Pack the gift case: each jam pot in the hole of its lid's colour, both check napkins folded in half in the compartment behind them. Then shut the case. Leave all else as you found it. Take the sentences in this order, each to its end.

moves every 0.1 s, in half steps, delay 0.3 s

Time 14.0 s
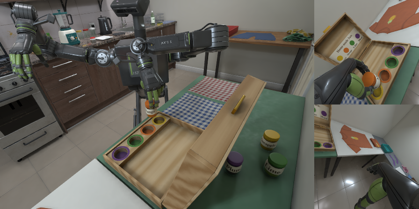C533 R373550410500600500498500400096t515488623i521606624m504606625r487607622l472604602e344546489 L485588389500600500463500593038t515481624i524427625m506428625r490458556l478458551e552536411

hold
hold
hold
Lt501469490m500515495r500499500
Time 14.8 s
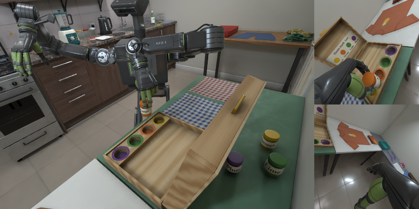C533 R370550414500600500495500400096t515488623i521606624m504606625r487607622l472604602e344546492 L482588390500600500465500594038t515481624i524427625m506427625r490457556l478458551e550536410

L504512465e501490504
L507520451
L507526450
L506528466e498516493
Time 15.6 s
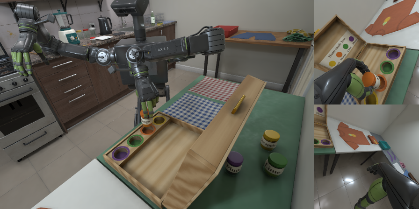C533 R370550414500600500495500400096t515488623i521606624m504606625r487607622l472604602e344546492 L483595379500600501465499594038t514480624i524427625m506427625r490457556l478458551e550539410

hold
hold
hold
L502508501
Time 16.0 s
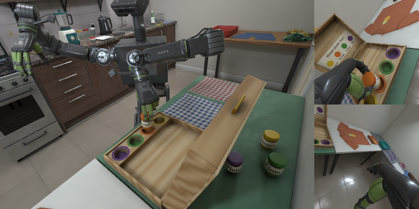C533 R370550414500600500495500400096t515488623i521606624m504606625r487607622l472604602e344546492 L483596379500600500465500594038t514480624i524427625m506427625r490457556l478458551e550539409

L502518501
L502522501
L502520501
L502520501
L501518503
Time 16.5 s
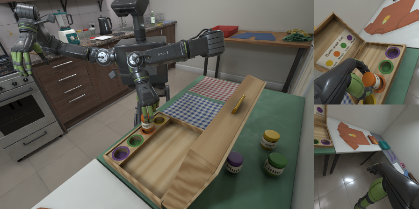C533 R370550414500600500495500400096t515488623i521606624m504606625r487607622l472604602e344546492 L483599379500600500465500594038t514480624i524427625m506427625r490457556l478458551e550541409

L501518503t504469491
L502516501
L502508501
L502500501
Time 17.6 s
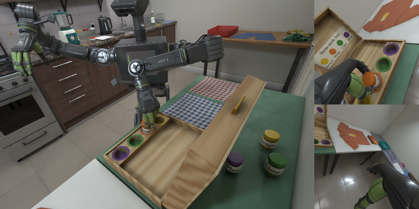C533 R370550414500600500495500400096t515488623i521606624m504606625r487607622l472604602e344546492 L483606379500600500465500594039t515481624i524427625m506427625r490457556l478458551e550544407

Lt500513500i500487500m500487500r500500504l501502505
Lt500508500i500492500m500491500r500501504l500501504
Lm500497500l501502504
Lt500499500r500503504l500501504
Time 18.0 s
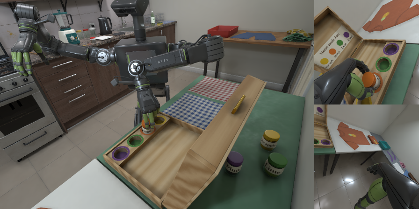C533 R370550414500600500495500400096t515488623i521606624m504606625r487607622l472604602e344546492 L483606379500600500465500594054t515488624i524419625m506419625r490457557l478459551e550544407

Lr500502504l501501504
L504486501r500501505
L506466502r500500502
L522448504r500500502e522470516
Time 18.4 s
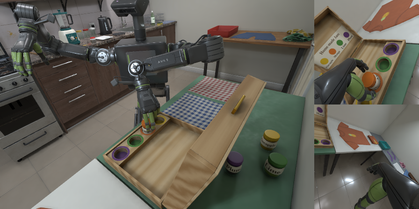C533 R370550414500600500495500400096t515488623i521606624m504606625r487607622l472604602e344546492 L483606379500600500465500594065t515494624i524414625m506414625r490460562l479461557e550544407

L549442507l500500501e548468527
L577452510e572480536
L597474513e591500543
L606490512e596508551
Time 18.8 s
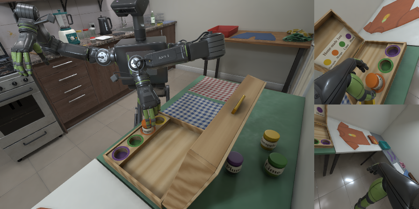C533 R370550414500600500495500400096t515488623i521606624m504606625r487607622l472604602e344546492 L486598379500600500465500594065t515493624i524414625m506414625r490460566l479461559e555539411

L608496513
L605496514
L607496515
L609496511
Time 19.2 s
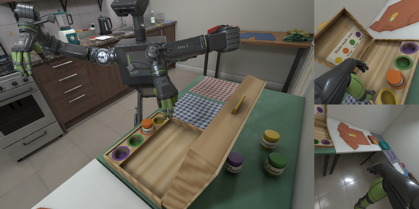C533 R371550414500600500495500400096t515488623i521606624m504606625r487607622l472604602e344546492 L507593382499600500465500594065t515493624i524414625m506414625r490460566l479461560e576541422

L609494511e574530586
L608496507499498497500
L609496498
L607498487
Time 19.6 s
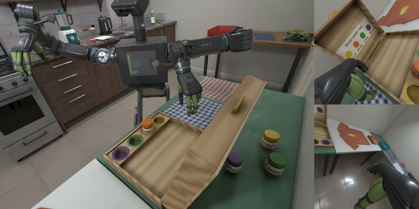C533 R370550414500600500495500400096t515488623i521606624m504606625r487607622l472604602e343547492 L529593384499600500465499594065t515493624i524414625m506414625r490460566l479461560e594548439

L604496475
L601498466
L598498456
L593498446
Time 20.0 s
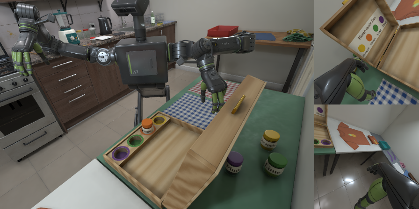C533 R371550414500600500495500400096t515488623i521606624m504606625r487607622l472604602e343547492 L552592383500600500465500594065t515493624i524414625m506414625r490460566l479461560e604556455

L588500438
L583500434e495494485
L582498431e491484478
L577502432e489488471
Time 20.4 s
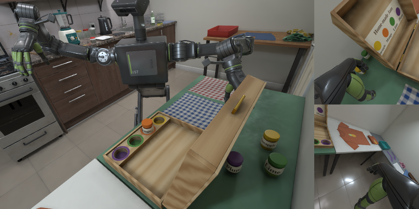C533 R371550414500600500495500400096t515488623i521606624m504606625r487607622l472604602e343547492 L573592373499600500465499594065t515493624i524414625m506414625r490460566l479461560e605559458

L569510437
L550520454
L526526475
L505522491
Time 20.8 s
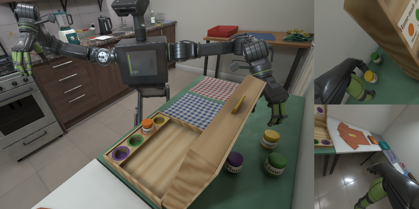C533 R371550414500600500495500400096t515488623i521606624m504606625r487607622l472604602e343546492 L590593359499600500465499594065t515493624i524414625m506414625r490460566l479461560e603557453

L501514498
L500506500
hold
hold
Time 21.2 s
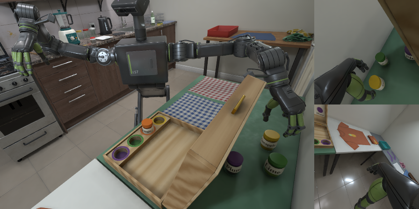C533 R371550414500600500495500400096t515488623i521606624m504606625r487607622l472604602e343547492 L596597354499600500465500594065t515493624i524414625m506414625r490460566l479461560e603558451

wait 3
L498498499
hold
L498500499
hold
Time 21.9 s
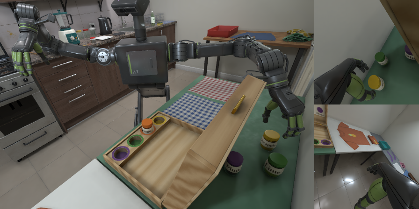C533 R371550414500600500495500400096t515488623i521606624m504606625r487607622l472604602e343547492 L596598354500600500465500594065t515493624i524414625m506414625r490460566l479461560e603558451

hold
L499512502
L499526502
L499534502
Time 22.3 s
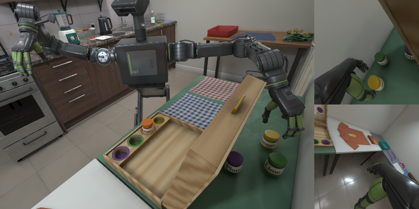C533 R371550414500600500495500400096t515488623i521606624m504606625r487607622l472604602e343547492 L595598354500600500465500594065t515493624i524414625m506414625r490460566l479461560e603558451

L497534501
L499532502
L500524500
L500512500
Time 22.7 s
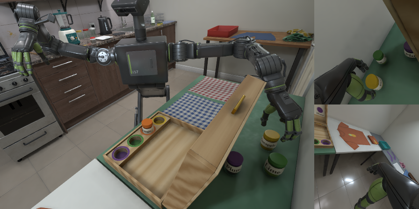C533 R371550414500600500495500400096t515488623i521606624m504606625r487607622l472604602e343547492 L595604354500600500465500594065t515493624i524414625m506414625r490460566l479461560e603560451

hold
hold
Lt500495500i500505500m500505500
hold
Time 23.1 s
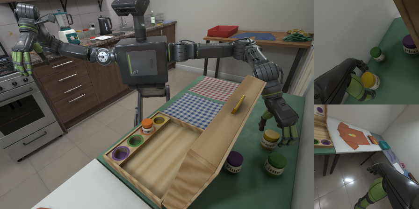C533 R371550414500600500495500400096t515488623i521606624m504606625r487607622l472604602e343547492 L595609354500600500465500594065t515493624i524414625m506414625r490460566l479461560e603561452

Lt500495500i500505500m500505500
Lt500496500i500505500m500505500
Lt500496500i500505500m500505500
Lt500496500i500505500m500505500
Lt500496500i500505500m500505500
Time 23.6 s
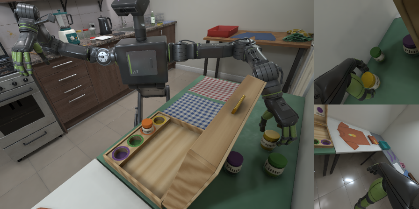C533 R371550414500600500495500400096t515488623i521606624m504606625r487607622l472604602e343547492 L595608354500600500465500594054t515488624i524419625m506419625r490460566l479461560e603561452

Lt500496500i500505500m500505500
Lt500496500i500505500m500505500
Lt500499500i500501500m500501500
Lt501487498i499505499m500505498r500500498l500499498
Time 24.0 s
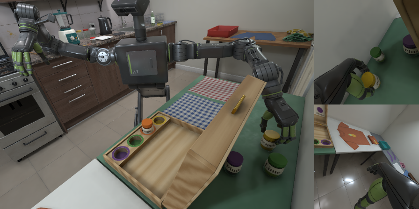C533 R371550414500600500495500400096t515488623i521606624m504606625r487607622l472604602e343547492 L595608354500600500465500594044t515484624i524425625m506425625r490460566l479461560e603561452

Lt502475494i499510497m500511496r500500497l501500497
L499496502t502468491i498515496m499515495l501500497
L497476503500498500500t502473493i499513497m499513496r500500497l501500497
L492454506t501480496i499510498m500510497r500500497
L472440520500496500500t501478495m500511496l500500498
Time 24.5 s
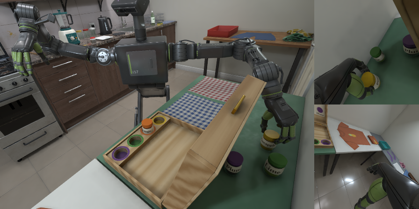C533 R371550414500600500495500400096t515488623i521606624m504606625r487607622l472604602e343547492 L595608354500600500465500594039t516481624i524428625m506427625r490460564l479461557e603561452

L452440540500492500500r500500497l500500498
L436454556500488500500t502475494i498512498m500513496l500500498e507486524
L426472565500486500500t502472492i498513497m500514495r500500497l500499498
L418484569500486500500t502470491i498514496m500515495r499499498l500499498
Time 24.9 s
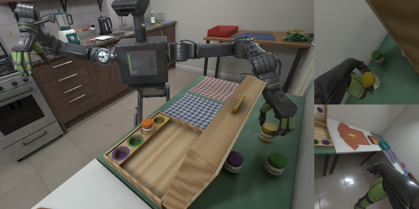C533 R371550414500600500495500400096t515488623i521606624m504606625r487607622l472604602e343546492 L590598358500600500461500592039t515481624i524428625m506427625r491460561l479461555e604559454

L416488568502486501500
L414488563502486501500r500499499l500499499
L410488557502486501500
L405490553502486501500t502471492i498514497r500499499l500499499
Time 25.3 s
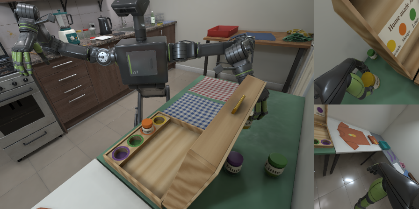C533 R371550414500600500495500400096t515488623i521606624m504606625r487607622l472604602e344546492 L573594373500600499452501588039t515481624i524428625m506427625r490460558l479460552e605558457

L401492546502484501500
L397494538502484501500e459454430
L396496531502486501500r500499499e445448421
L394496524502486501500e432448416
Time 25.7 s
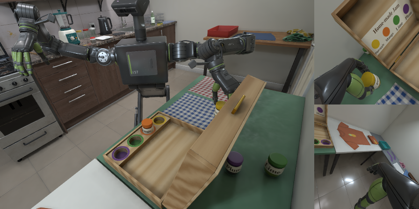C533 R371550414500600500495500400096t515488623i521606624m504606625r487607622l472604602e344546492 L553592384500600499442501582039t515481624i524428625m506427625r490459557l478459551e601553449

L391498519501486503500e416434421
L393498515501486503500e401418433
L393498513502486501500e388412445
L396498512502486501500e384432450
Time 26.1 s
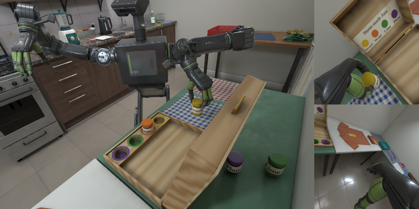C533 R371550414500600500495500400096t515488623i521606624m504606625r487607622l472604602e344547492 L531591390500600500434501575039t515481624i524428625m506427625r490458556l478459551e586541432

L397498510499486502500e380440462
L403504510499486502500e384458467
L416512508500488500500e400482471
L447518507502494501500
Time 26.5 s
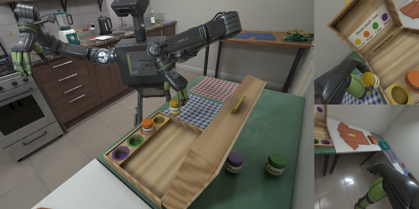C533 R370550414500600500495500400096t515488623i521606624m504606625r487607622l472604602e344546492 L508591392500600500426500568039t515481624i524428625m506427625r490458556l478459551e561525421

L480522503501498503500
L497518501
L502510501
hold
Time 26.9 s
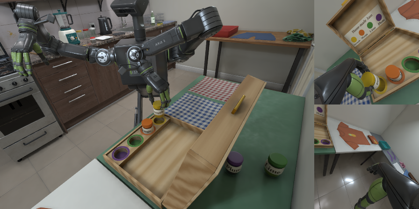C533 R370550414500600500495500400096t515488623i521606624m504606625r487607622l472604602e344546492 L495595394500600500422500563039t515481624i524428625m506427625r490458556l478459551e547524416

hold
hold
hold
hold
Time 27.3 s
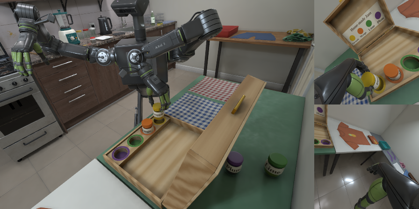C533 R370550414500600500495500400096t515488623i521606624m504606625r487607622l472604602e344546492 L495597394500600500422500563039t515481624i524428625m506427625r490458556l478459551e546524416

hold
L504498501
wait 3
L504508501
L503518503
L501522503
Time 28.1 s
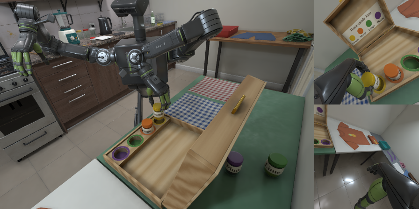C533 R370550414500600500495500400096t515488623i521606624m504606625r487607622l472604602e344546492 L495597394500600500423500563039t515481624i524428625m506427625r490458556l478459551e547524416

L502520501
L502520501
L502520501
L502518501
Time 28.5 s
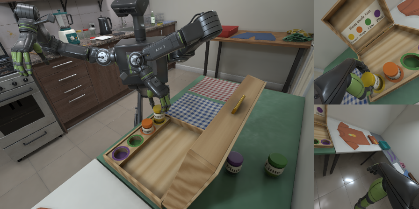C533 R370550414500600500495500400096t515488623i521606624m504606625r487607622l472604602e344546492 L495601394500600500423500563039t515481624i524428625m506427625r490458556l478459551e546527414

L502516501
hold
L502502501
hold
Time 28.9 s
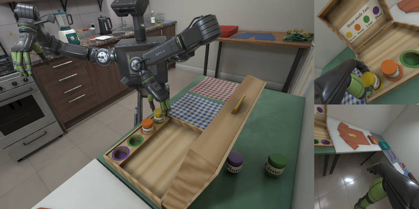C533 R370550414500600500495500400096t515488623i521606624m504606625r487607622l472604602e344546492 L495605394500600500422500563039t515481624i524428625m506427625r490458556l478459551e545529413

hold
Lt500485497i499507499m500507498
Lt499500500i500501500m500501500
Lt500502500i500498500m500498500
Lt500503500i500496500m500496500
Lt501509500i500489500m500489500r500501502l500501501
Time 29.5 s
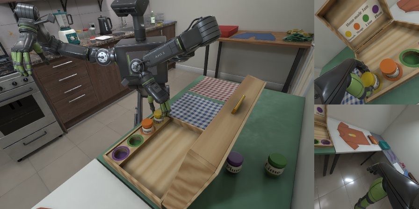C533 R370550414500600500495500400096t515488623i521606624m504606625r487607622l472604602e344546492 L495606394500600500423500563040t515481624i524427625m506427625r490458556l478459551e545529413

Lt500512500i500488500m500488500r500503503l501503503
Lt500508500m500492500r500501506l500502505
Lt500502500r500501504
Lr500500503l500500502
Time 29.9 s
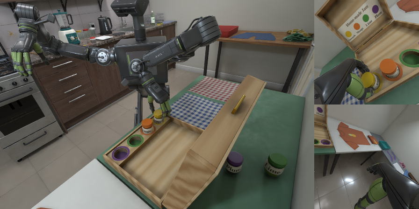C533 R370550414500600500495500400096t515488623i521606624m504606625r487607622l472604602e344546492 L495606394500600500423500563054t515489624i524419625m506419625r490459557l478459552e545529413

Lr500500502l501500502
L504486501r500500502
L508464501r500500502
L525448496499508497500r500500502l500500502
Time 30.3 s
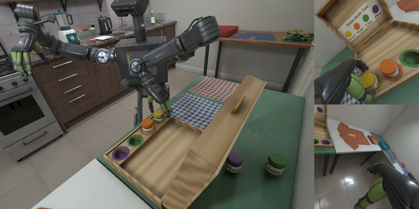C533 R370550414500600500495500400096t515488623i521606624m504606625r487607622l472604602e344546492 L495606394500600500422500563065t515493624i524414625m506414625r490460562l478461556e545529413

L554444492499520496500e561474537
L579458488501530492500r500500502e590484545
L593480484501534492500l500500501e602504549
L597496484501536492500e607520553
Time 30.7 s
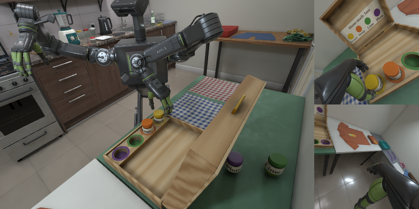C533 R370550414500600500495500400096t515488623i521606624m504606625r487607622l472604602e344546492 L499599393501600500425501567064t515493624i524414625m506414625r491460565l479461558e553525418

L599500484499536491500e608530560
L599500484500536489500e606540567
L599500484500536489500e600550576
L599500484501536490500e593558584
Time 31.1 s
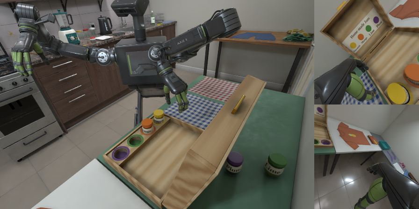C533 R371550414500600500495500400096t515488623i521606624m504606625r487607622l472604602e344546492 L519595390507600500445504583064t515493624i524414625m506414625r491460566l479461559e576528429

L599500484501538490500e585568590
L600502482499538491500e573582592
L600502480499536491500e558588587
L597502477500536489500
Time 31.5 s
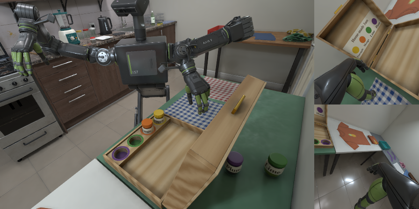C533 R370550414500600500495500400096t515488623i521606624m504606625r487607622l472604602e343547492 L540595386513599498469506595064t515493624i524414625m506414625r491460566l479461560e596541447

L592502469500536489500
L587500459501536490500
L583500451501538490500
L576500440500538489500
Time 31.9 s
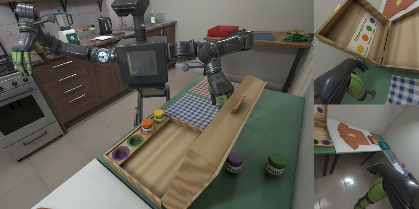C533 R371550414500600500495500400096t515488623i521606624m504606625r487607622l472604602e344547492 L560596381518598493497508600064t515493624i524414625m506414625r491460566l479461560e606557463

L567500430500536489500
L556498420500536489500
L542496411500538489500e479460439
L528492402500538489500e468454423
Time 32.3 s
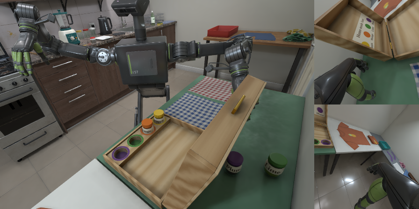C533 R371550414500600500495500400096t515488623i521606624m504606625r487607622l472604602e344546492 L578596370522597488524506597064t515493624i524414625m506414625r491460566l479461560e607559464

L514488395500536489500
L501492394501532492500
L494496396501530492500
L494508421500526494500
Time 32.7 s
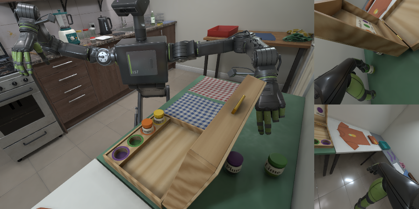C533 R371550414500600500495500400096t515488623i521606624m504606625r487607622l472604602e344547492 L586595350524595483550503587064t515493624i524414625m506414625r491460566l479461560e600551448

L496520458499516496500
L501522485
L501514498
L500504500498500499500
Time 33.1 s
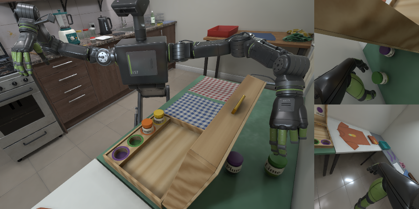C533 R370550414500600500495500400096t515488623i521606624m504606625r487607622l472604602e344546492 L585595330525594478566500575065t515493624i524413625m506414625r491460566l479461560e589552431

hold
hold
hold
L499498502
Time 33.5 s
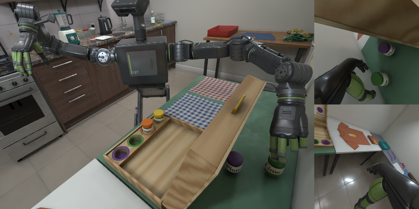C533 R371550414500600500495500400096t515488623i521606624m504606625r487607622l472604602e344546492 L586598329525594477567500574065t515493624i524413625m506414625r491460566l479461560e589553430

L497506501
L496520501
L495530502
L497534501e502508501
L499534502e501506503
L499528502
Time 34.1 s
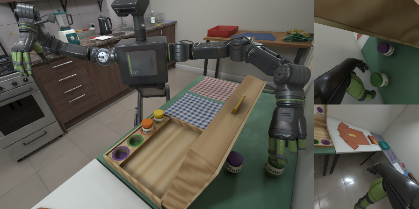C533 R371550414500600500495500400096t515488623i521606624m504606625r487607622l472604602e344546492 L585601329525594477567500574065t515493624i524413625m506414625r491460566l479461560e589554430

L499518502
hold
hold
hold
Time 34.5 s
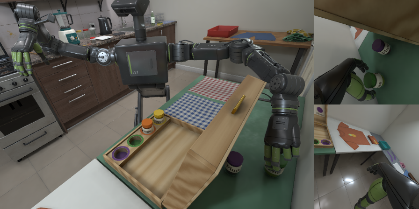C533 R371550414500600500495500400096t515488623i521606624m504606625r487607622l472604602e344546492 L585608329525594477567500574065t515493624i524413625m506414625r491460566l479461560e589556430

hold
hold
hold
L499496502
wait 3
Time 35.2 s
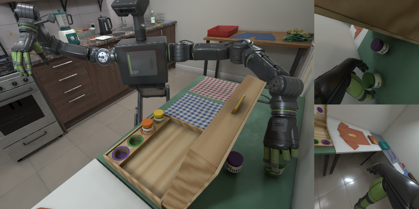C533 R371550414500600500495500400096t515488623i521606624m504606625r487607622l472604602e344546492 L584608329525594477567500574065t515493624i524413625m506414625r491460566l479461560e590556430

Lt500495500i500505500m500505500
hold
Li500505500m500505500
Lt500496500i500505500m500505500
Lt500496500i500505500m500505500
Lt500496500i500505500m500505500
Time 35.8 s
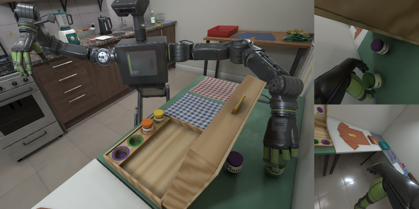C533 R371550414500600500495500400096t515488623i521606624m504606625r487607622l472604602e344546492 L584608329525594477567500574056t515489624i524418625m506418625r491460566l479461560e590556430

Lt500496500i500505500m500505500
Lt500496500i500505500m500505500
Lt500501500i500505500m500505500
Li500505500m500501500
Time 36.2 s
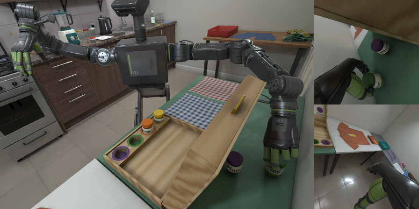C533 R371550414500600500495500400096t515488623i521606624m504606625r487607622l472604602e344546492 L584608329525594477567500574046t515485625i524424625m506424625r491460566l479461560e590556430

Lt500494499i500502500m500502499
Lt501480497i499505499m500507498r500500498l500499498
Lt502469493i499510497m500513496r500500497l501500497
Lt503468491i498514496m500515495l501499497
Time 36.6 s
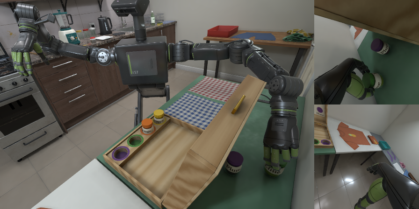C533 R371550414500600500495500400096t515488623i521606624m504606625r487607622l472604602e344546492 L584608329525594477567500574043t515486625i524429625m506427625r491460566l479461560e590556430

L499486502t502468491i498516496m500517494r500500497l501499497
L500464506i498516496r500500497
L501444526m499518494l500500498
L503438556500498500500m499517494r499500497l500500498
